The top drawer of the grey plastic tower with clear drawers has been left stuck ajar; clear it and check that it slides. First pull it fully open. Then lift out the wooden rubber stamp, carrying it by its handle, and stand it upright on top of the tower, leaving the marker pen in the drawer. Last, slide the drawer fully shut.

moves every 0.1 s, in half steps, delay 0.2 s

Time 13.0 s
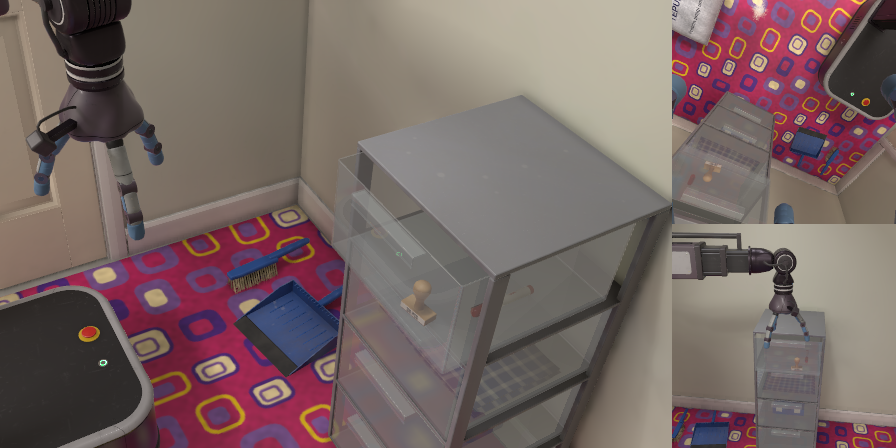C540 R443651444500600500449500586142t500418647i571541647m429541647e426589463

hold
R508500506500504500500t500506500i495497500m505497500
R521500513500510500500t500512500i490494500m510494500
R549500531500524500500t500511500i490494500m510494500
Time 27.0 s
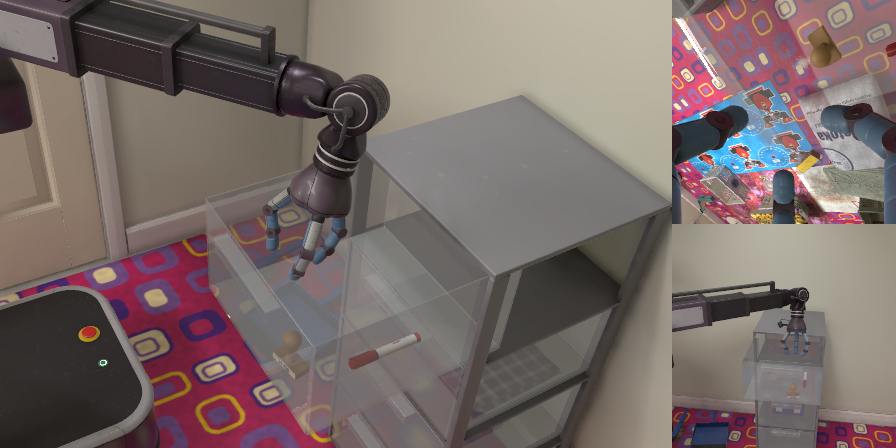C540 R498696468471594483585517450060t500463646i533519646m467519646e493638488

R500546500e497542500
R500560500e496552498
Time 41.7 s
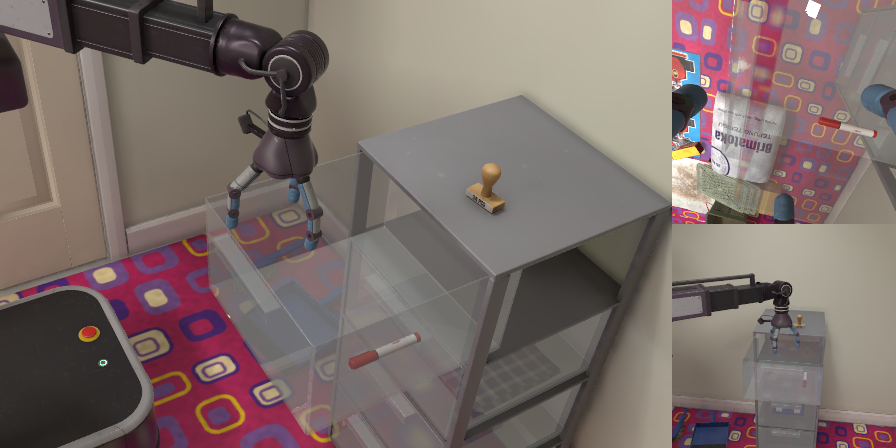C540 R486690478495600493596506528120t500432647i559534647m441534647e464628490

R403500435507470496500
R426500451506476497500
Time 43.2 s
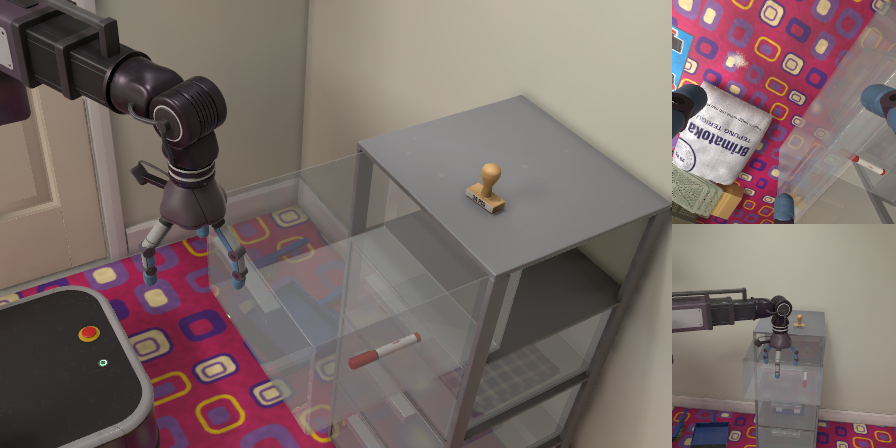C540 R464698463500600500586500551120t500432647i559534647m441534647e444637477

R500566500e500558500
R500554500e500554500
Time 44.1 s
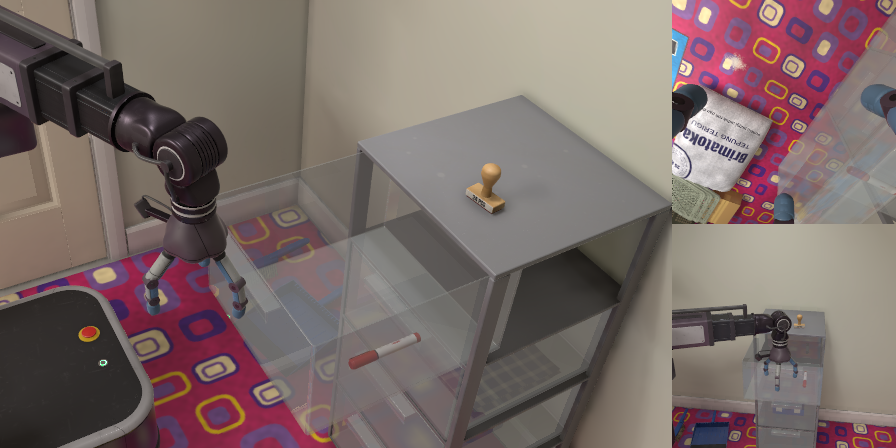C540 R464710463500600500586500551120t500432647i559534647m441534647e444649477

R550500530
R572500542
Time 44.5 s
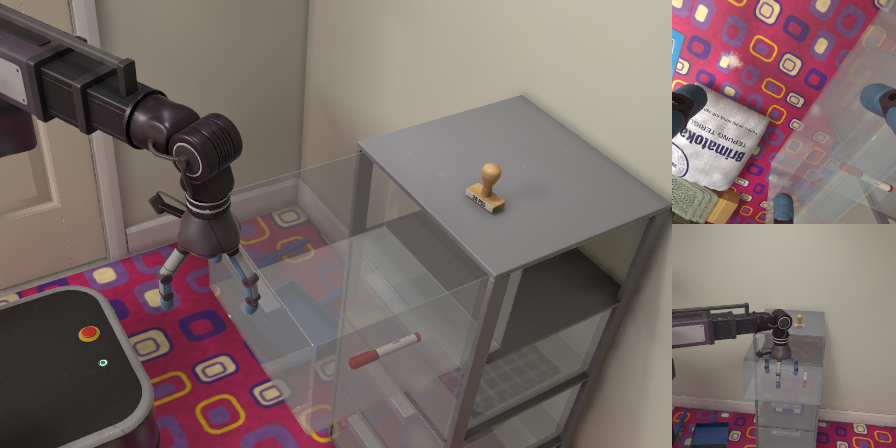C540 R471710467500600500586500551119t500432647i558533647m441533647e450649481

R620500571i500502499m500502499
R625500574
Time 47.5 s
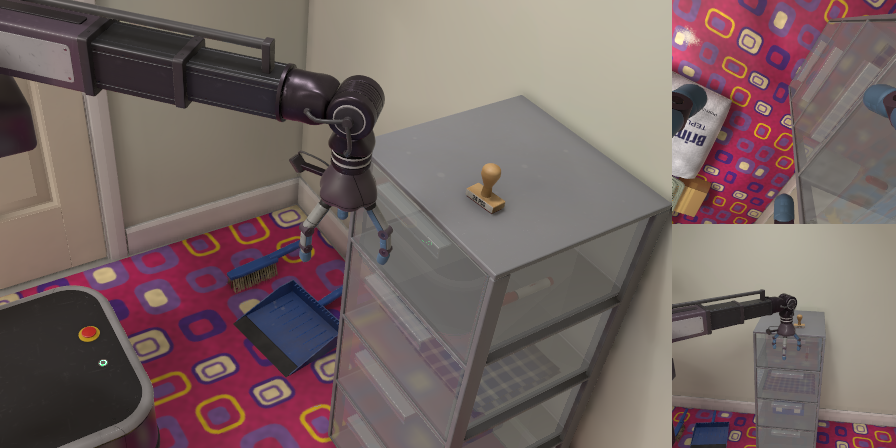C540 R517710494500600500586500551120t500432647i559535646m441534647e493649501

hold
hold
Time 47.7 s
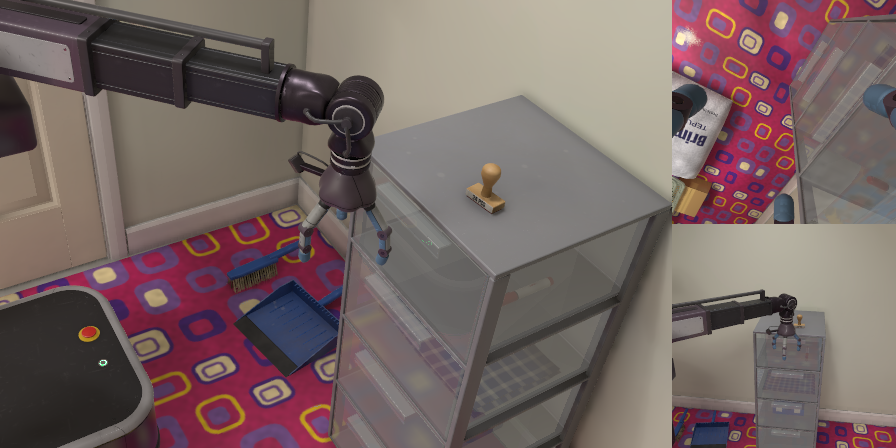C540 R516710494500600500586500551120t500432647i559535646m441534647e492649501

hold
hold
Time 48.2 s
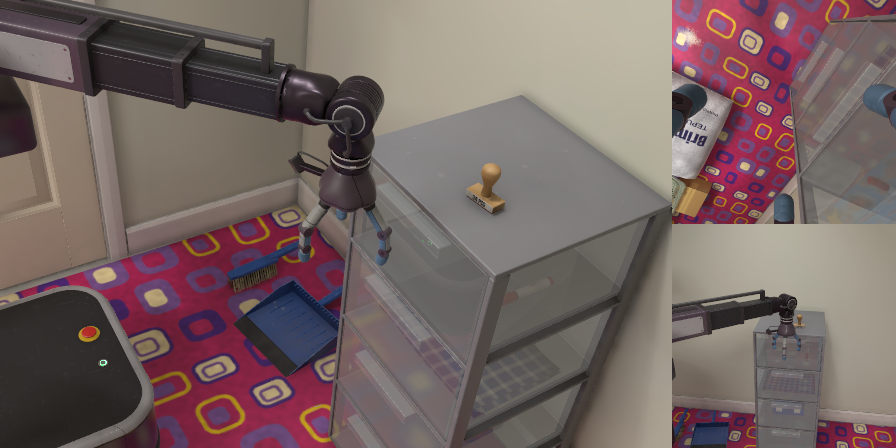C540 R516710494500600500586500551120t500432647i559535646m441534647e493649501

done
